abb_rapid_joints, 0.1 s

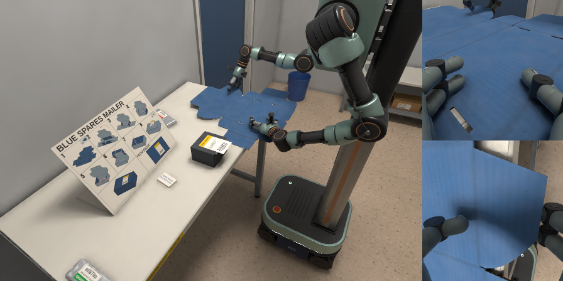R joints 22 -3 74 20 -83 87, 578 -124 13, 20 39 -90, 10 -92 -38, 48, tips 0 -33 129, 12 33 131, -12 32 130. L joints -40 -2 101 101 -45 -35, 313 69 18, 70 -68 -21, -70 -70 -9, 64, tips 0 42 146, 12 -39 146, -12 -39 146. Torso joints 761. Base. Camera -57 1030 750, 44 -63 -64, -84 -53 -6
T_ROB_R: MoveAbsJ [21.5,-2.9,73.8,20.3,-83.1,87.3], vmax, fine, tool0;
T_ROB_R: g_MoveTo 48.2;
T_ROB_R: Set_thumb [0.0,-32.9,129.4];
T_ROB_R: Set_index [11.5,32.8,131.3];
T_ROB_R: Set_middle [-11.5,32.1,130.5];
T_ROB_L: MoveAbsJ [-40.0,-2.0,101.1,101.1,-44.6,-34.6], vmax, fine, tool0;
T_ROB_L: g_MoveTo 63.7;
T_ROB_L: Set_thumb [0.0,41.5,145.6];
T_ROB_L: Set_index [11.5,-39.4,146.3];
T_ROB_L: Set_middle [-11.5,-39.2,146.1];
Set_torso [761.3];
Set_base [0.0,0.0,0.0];

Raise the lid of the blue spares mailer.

T_ROB_R: MoveAbsJ [21.6,-2.6,76.6,21.2,-85.6,86.9], vmax, fine, tool0;
T_ROB_R: g_MoveTo 48.3;
T_ROB_R: Set_thumb [0.0,-32.8,129.5];
T_ROB_R: Set_index [11.5,31.8,130.7];
T_ROB_R: Set_middle [-11.5,32.4,130.6];
T_ROB_L: MoveAbsJ [-39.5,-1.8,100.2,100.2,-44.4,-32.4], vmax, fine, tool0;
T_ROB_L: g_MoveTo 64.7;
T_ROB_L: Set_thumb [0.0,41.1,146.3];
T_ROB_L: Set_index [11.5,-40.1,146.1];
T_ROB_L: Set_middle [-11.5,-40.6,147.1];
Set_torso [760.5];
Set_base [0.0,0.1,0.0];
